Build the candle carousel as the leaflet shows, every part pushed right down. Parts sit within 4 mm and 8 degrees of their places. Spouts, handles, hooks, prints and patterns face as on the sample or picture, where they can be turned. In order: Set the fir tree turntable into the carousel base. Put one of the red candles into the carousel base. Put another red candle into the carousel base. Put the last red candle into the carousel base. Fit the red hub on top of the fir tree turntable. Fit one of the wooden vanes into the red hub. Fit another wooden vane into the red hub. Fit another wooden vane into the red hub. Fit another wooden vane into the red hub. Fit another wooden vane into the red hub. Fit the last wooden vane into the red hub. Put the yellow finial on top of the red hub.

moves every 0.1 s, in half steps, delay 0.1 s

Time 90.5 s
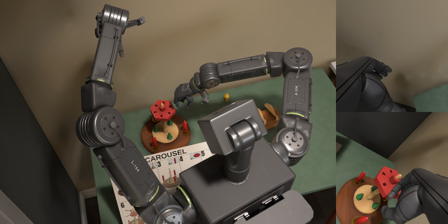C554 R504805476500600500400500509010t513523604i513555604m505537562r492534555l483533550e601750473 L447714474500600500548500412080t513510603i518411604m503410605r489410602l476412586e449696382

R636614465497446496500i500502501e603550458
R622626469499446497500e578552461
R599636472499452497500e549550472
R575636480499458497500t500499500e519552486
R549620486499468497500e499542497
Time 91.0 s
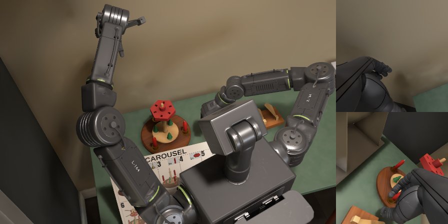C554 R526829471501600499403501475011t513523604i513557605m505537562r492534556l482533550e616760466 L447714474500600500548500412080t513510603i518411604m503410605r489410602l476412586e449696382

R525592491500478500500
R512560495
R505532496
R502512496501498498500
hold
